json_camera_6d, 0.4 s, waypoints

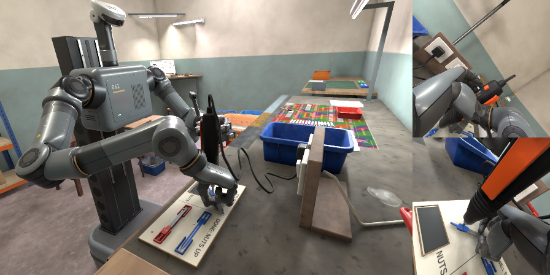R 34 171 534, 3 93 36, 99 -7 10, 0, tips 16 34 108, 24 53 109, 6 45 63, -13 39 58. L 8 -13 526, -30 31 -90, -95 -7 30, 37, tips 16 -23 123, 26 -77 125, 6 -77 125, -13 -37 59. Base. Camera 370, -5 -93 -37
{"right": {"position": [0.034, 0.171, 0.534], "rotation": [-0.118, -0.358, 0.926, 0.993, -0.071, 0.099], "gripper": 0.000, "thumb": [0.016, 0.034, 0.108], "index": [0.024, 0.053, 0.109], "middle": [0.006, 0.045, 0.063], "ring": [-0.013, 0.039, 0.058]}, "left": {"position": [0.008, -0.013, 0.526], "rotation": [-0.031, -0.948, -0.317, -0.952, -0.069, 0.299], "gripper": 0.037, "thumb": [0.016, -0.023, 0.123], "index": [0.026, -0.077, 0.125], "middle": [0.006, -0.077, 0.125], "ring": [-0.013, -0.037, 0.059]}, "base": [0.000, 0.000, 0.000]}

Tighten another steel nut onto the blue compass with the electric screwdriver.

{"right": {"position": [0.033, 0.171, 0.534], "rotation": [-0.118, -0.358, 0.926, 0.992, -0.072, 0.099], "gripper": 0.000, "thumb": [0.018, 0.042, 0.104], "index": [0.024, 0.046, 0.104], "middle": [0.006, 0.045, 0.063], "ring": [-0.013, 0.040, 0.058]}, "left": {"position": [0.007, -0.014, 0.526], "rotation": [-0.033, -0.949, -0.315, -0.952, -0.067, 0.300], "gripper": 0.022, "thumb": [0.021, -0.058, 0.110], "index": [0.024, -0.058, 0.121], "middle": [0.006, -0.059, 0.119], "ring": [-0.013, -0.038, 0.059]}, "base": [0.000, 0.000, 0.000]}
